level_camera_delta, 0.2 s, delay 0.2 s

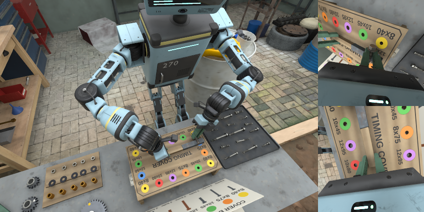R 18 703 304, 36 92 12, 34 -1 -94, 21. L 163 695 385, -39 87 -29, 83 47 29, 11. Base. Camera 838, -2 77 64, 100 2 0

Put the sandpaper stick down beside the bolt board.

R500501499500500500480 L468504489501500499489 B500500500
